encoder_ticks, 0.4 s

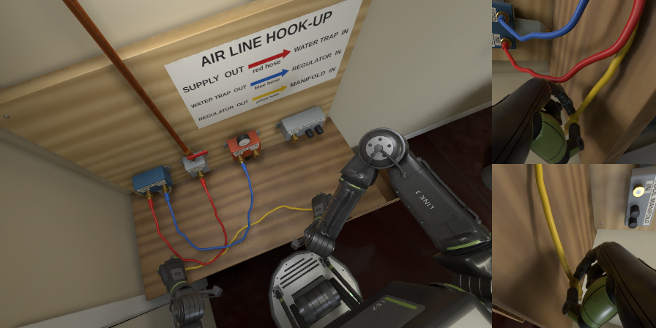R joints 94 8 -132 122 65 -107 118, 333 -178 39, -16 -67 -73, 98 -22 -1, 3, tips 18 34 106, 18 60 107, 6 45 62, -10 43 56, -22 42 51. L joints -10 50 -3 121 8 -65 0, 428 437 27, 18 63 -76, -96 29 2, 2, tips 17 -35 106, 20 -60 108, 6 -45 63, -11 -43 56, -22 -42 51. Torso joints 453. Base. Camera 287 105 854, 40 -12 -91, -49 -86 -11
3123,2136,549,3440,2788,826,3392,3,18,34,106,18,60,107,6,45,62,-10,43,56,-22,42,51,1935,2622,2018,3423,2134,1305,2052,2,17,-35,106,20,-60,108,6,-45,63,-11,-43,56,-22,-42,51,453,0,0,2048

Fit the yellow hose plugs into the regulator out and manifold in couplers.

3238,2183,561,3491,2749,909,3148,0,18,41,103,19,53,104,6,45,62,-11,44,55,-22,42,51,2080,2626,1865,3579,2211,1072,1947,0,19,-51,96,21,-45,99,6,-44,63,-11,-43,55,-22,-42,50,453,0,0,2048
